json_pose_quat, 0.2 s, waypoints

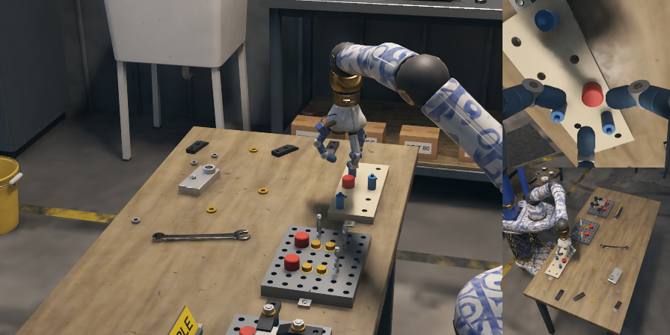R 393 -432 95, -1 1 -100, 29 -96 -1, 41, tips 0 -29 132, 25 14 133, -25 14 132. Base. Camera 597 1323 944, 1 -90 -44, -100 0 -2
{"arm": {"position": [0.393, -0.432, 0.095], "rotation": [0.005, -0.989, -0.146, 0.006], "gripper": 0.041, "thumb": [0.000, -0.029, 0.132], "index": [0.025, 0.014, 0.133], "middle": [-0.025, 0.014, 0.132]}, "base": [0.000, 0.000, 0.000]}

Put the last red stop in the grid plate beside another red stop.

{"arm": {"position": [0.384, -0.456, 0.068], "rotation": [0.002, -0.991, -0.137, 0.005], "index": [0.024, 0.014, 0.133]}}
